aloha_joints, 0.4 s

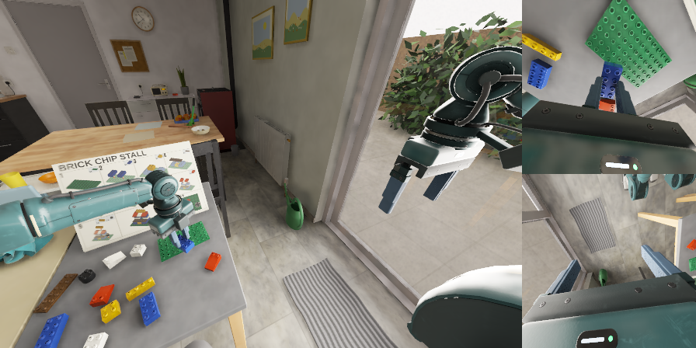R joints 30 111 -7 126 -60 98 -149, 274 -382 315, 0 0 -100, 0 100 0, 110. L joints 88 23 -102 79 91 -78 -81, 522 106 74, -1 1 -100, 69 -72 -1, 24. Torso joints 370. Base. Camera 114 -27 539, 80 -25 -54, -30 -95 0
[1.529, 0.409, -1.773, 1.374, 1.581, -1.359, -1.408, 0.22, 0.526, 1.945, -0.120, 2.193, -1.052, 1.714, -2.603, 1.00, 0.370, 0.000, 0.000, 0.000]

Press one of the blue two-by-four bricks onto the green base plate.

[1.479, 0.259, -1.737, 1.011, 1.585, -1.364, -2.048, 0.13, 0.528, 1.945, -0.121, 2.194, -1.051, 1.714, -2.603, 1.00, 0.370, 0.000, 0.000, 0.000]
